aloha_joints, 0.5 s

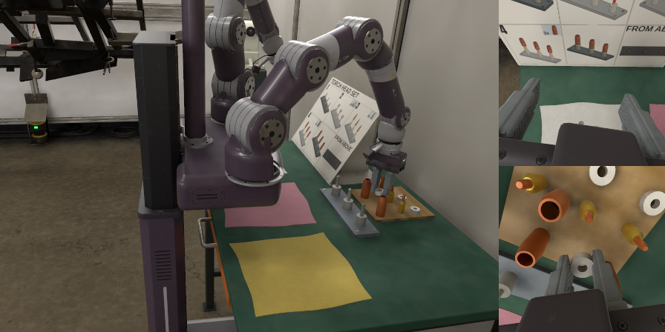R joints -23 42 17 86 0 34 -17, 470 -16 883, 0 0 -100, 64 -77 0, 26. L joints 53 -19 26 129 43 32 -96, 295 367 1076, 47 3 -88, -12 -99 -9, 94. Torso joints 719. Base. Camera -97 -981 1414, 17 90 -41, 99 -16 4
[0.924, -0.330, 0.451, 2.258, 0.748, 0.556, -1.670, 1.00, -0.399, 0.737, 0.304, 1.497, 0.000, 0.602, -0.293, 0.27, 0.719, 0.000, 0.000, 0.000]

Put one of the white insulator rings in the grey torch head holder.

[0.923, -0.330, 0.451, 2.258, 0.747, 0.556, -1.669, 1.00, -0.444, 0.495, 0.352, 1.731, -0.005, 0.573, -0.244, 0.23, 0.719, 0.000, 0.000, 0.000]
